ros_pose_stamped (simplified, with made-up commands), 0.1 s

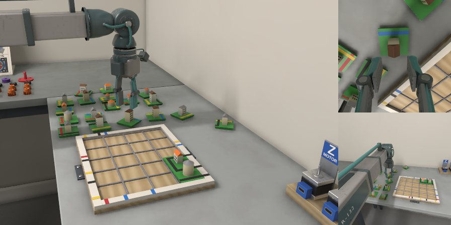R 725 17 74, 0 0 -100, 66 -75 0, 36. Base. Camera 522 -851 404, 34 86 -38, 93 -35 2
pose: {position: {x: 0.7254, y: 0.0169, z: 0.0737}, orientation: {x: 0.936, y: 0.353, z: 0.000, w: 0.002}}
gripper: {position: 0.0363}
base: {forward: 0.0000, left: 0.0000, turn_left: 0.000}

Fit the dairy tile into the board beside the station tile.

pose: {position: {x: 0.7246, y: 0.0181, z: 0.0725}, orientation: {x: 0.936, y: 0.352, z: 0.000, w: 0.001}}
base: {forward: -0.0002, left: 0.0000, turn_left: 0.000}
